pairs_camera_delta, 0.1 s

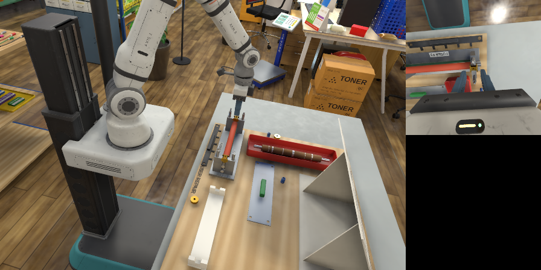R 138 -101 1090, -7 77 63, 24 -60 76, 33. Base. Camera 733, 7 -77 -63

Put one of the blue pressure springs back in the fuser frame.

position x=+13 y=-1 z=-27 rotation rx=+0.2 ry=-1.9 rz=-1.6 grip=-8 | base forward=+0 left=+0 turn_left=+0.0
